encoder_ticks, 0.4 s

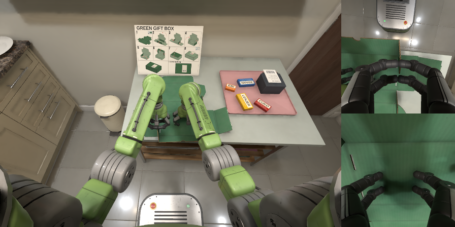R joints -14 4 44 47 40 -117 -39, 531 -80 11, 0 0 -100, -5 100 0, 62, tips 18 -39 140, 18 40 140, -18 39 140, -18 -39 140. L joints -18 -13 75 42 60 -144 -11, 456 61 99, -13 -1 -99, -6 100 0, 0, tips 18 7 130, 18 -6 130, -18 -7 130, -18 6 129. Torso joints 735. Base. Head 0 57. Camera 97 1 769, 54 0 -84, 0 -100 0
1884,2092,2554,2582,2499,712,1607,62,18,-39,140,18,40,140,-18,39,140,-18,-39,140,1842,1904,2896,2524,2732,409,1926,0,18,7,130,18,-6,130,-18,-7,130,-18,6,129,735,0,0,2048,2049,2700

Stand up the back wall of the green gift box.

1885,2108,2525,2564,2491,730,1589,60,17,-39,140,18,38,141,-18,43,142,-18,-40,143,1857,2049,2751,2542,2618,520,1814,0,18,6,129,18,-4,128,-18,-5,129,-18,3,128,734,0,0,2048,2049,2700
